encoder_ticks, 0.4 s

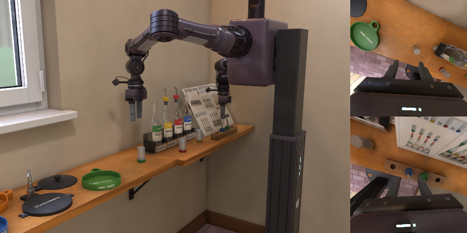R joints 96 69 -124 126 -65 -15 121, 329 -272 121, 0 0 -100, 38 -93 0, 48. L joints 121 70 -132 109 -74 6 -39, 424 367 212, 0 0 -100, 26 -97 0, 54. Torso joints 801. Base. Camera -502 1476 496, 54 -82 -19, -84 -55 0
3145,2832,633,3486,1310,1882,3429,48,3427,2842,541,3289,1202,2112,1608,54,801,0,0,2048

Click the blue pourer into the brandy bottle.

3055,2801,649,3428,1364,1848,3397,48,3438,2837,524,3289,1212,2115,1610,54,802,0,0,2048
